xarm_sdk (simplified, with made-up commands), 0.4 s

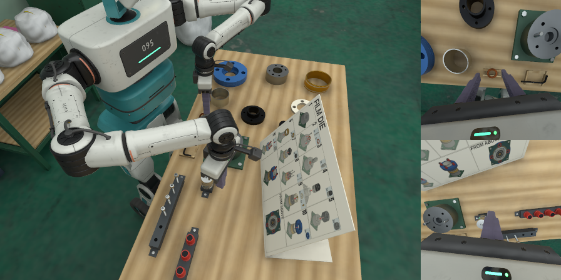R 526 -159 129, -1 0 -100, 10 -100 0, 0. L 270 127 78, 0 1 -100, 54 -84 -1, 63. Base. Camera 733 -473 824, -37 49 -79, 82 58 -3
right.set_servo_cartesian([525.9, -158.9, 128.5, -179.9, 0.4, 5.7])
right.set_gripper_position(0)
left.set_servo_cartesian([269.7, 126.9, 78.4, -179.5, -0.3, 33.0])
left.set_gripper_position(415)
base.move(0.0, 0.0, 0.0)

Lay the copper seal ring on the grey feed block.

right.set_servo_cartesian([547.0, -199.2, 127.5, -179.9, -0.1, 5.7])
right.set_gripper_position(3)
left.set_servo_cartesian([260.5, 116.3, 43.2, -180.1, -0.2, 35.4])
